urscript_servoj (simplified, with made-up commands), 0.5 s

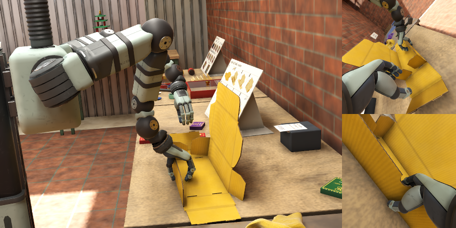R joints 112 -8 31 123 46 38 37, 409 -88 15, -2 1 -100, 100 -9 -2, 30, tips 13 16 104, 16 62 105, 3 56 105, -10 52 102. L joints 106 44 53 86 27 -43 -121, 508 166 120, 0 -13 -99, 3 99 -13, 43, tips 13 -12 104, 18 -68 105, 3 -69 105, -10 -68 102. Torso joints 742. Base. Camera 56 -1273 537, 26 93 -25, 95 -29 -7
right: servoj([1.9612, -0.1331, 0.5463, 2.1446, 0.8105, 0.6616, 0.6378])
right: rq_move(159)
right: set_thumb([0.013, 0.016, 0.104])
right: set_index([0.016, 0.062, 0.105])
right: set_middle([0.003, 0.056, 0.105])
right: set_ring([-0.010, 0.052, 0.102])
left: servoj([1.8481, 0.7603, 0.9318, 1.4924, 0.4731, -0.7584, -2.1198])
left: rq_move(118)
left: set_thumb([0.013, -0.012, 0.104])
left: set_index([0.018, -0.068, 0.105])
left: set_middle([0.003, -0.069, 0.105])
left: set_ring([-0.010, -0.068, 0.102])
set_torso([0.742])
set_base([0.000, 0.000, 0.0000])

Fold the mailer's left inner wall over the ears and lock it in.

right: servoj([1.9396, -0.1235, 0.5417, 2.1197, 0.7711, 0.6290, 0.5864])
right: rq_move(170)
right: set_thumb([0.013, 0.017, 0.104])
right: set_index([0.018, 0.057, 0.105])
right: set_ring([-0.010, 0.051, 0.102])
left: servoj([1.8114, 0.7400, 0.8518, 1.3804, 0.4505, -0.8198, -2.2038])
left: rq_move(154)
left: set_thumb([0.013, -0.018, 0.104])
left: set_index([0.018, -0.063, 0.105])
left: set_middle([0.003, -0.065, 0.105])
left: set_ring([-0.010, -0.066, 0.102])
set_torso([0.741])
set_base([0.000, 0.000, 0.0001])
